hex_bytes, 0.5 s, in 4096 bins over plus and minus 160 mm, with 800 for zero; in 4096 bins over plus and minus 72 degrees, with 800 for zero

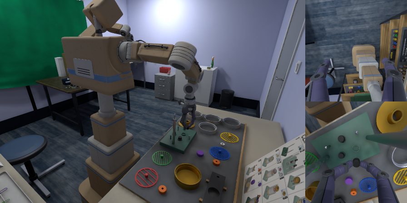R 204 478 772, 1 100 0, 87 -1 50, 14, tips 0 -15 146, 0 16 146. L -206 237 1402, 0 100 0, 81 0 -59, 126, tips 0 75 146, 0 -74 147. Base. Camera 590, 0 38 92, 100 0 0

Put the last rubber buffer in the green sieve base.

9007F49728077FE871FF8800800800800800800805803802800800800000800800800800800800800800800
